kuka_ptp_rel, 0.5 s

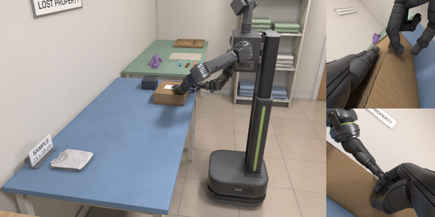R joints 7 28 -72 114 -70 -68 94, 398 -17 60, 74 13 -66, 67 -1 74, 11, tips 13 27 105, 20 51 105, 6 51 105, -8 33 56, -18 32 50. L joints 74 40 -117 100 108 5 -38, 467 25 39, 16 -36 -92, -36 84 -39, 25, tips 47 -87 62, 22 -121 81, 4 -129 85, -15 -122 81, -33 -103 72. Torso joints 756. Base. Camera 227 1909 821, 17 -89 -42, -98 -19 -1

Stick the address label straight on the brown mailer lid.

R: GRIP(12.4)
L: PTP_REL {A1 1.68, A2 0.42, A3 -2.40, A4 1.28, A5 0.88, A6 0.95, A7 -0.73}
L: GRIP(23.2)
L: SET_ring({ring_x 1.0, ring_y 0.5, ring_z 1.6})
